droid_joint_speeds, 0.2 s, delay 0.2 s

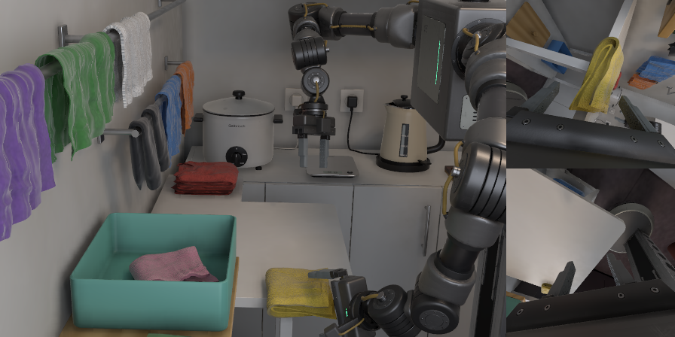R joints 90 39 -107 134 -59 -12 50, 369 -160 131, 0 31 -95, -77 -61 -19, 60. L joints 44 68 -122 95 39 25 -36, 381 348 -2, 53 -77 -36, 20 -30 93, 110. Torso joints 841. Base. Camera 497 1540 645, 2 -95 -30, -100 -2 1

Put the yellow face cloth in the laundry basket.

[0.00, 0.00, 0.00, 0.00, 0.00, 0.00, 0.00, 0.46, 0.10, 0.15, 0.00, 0.16, -0.10, 0.01, -0.03, 0.14, 0.000, 0.000, 0.000, 0.00]
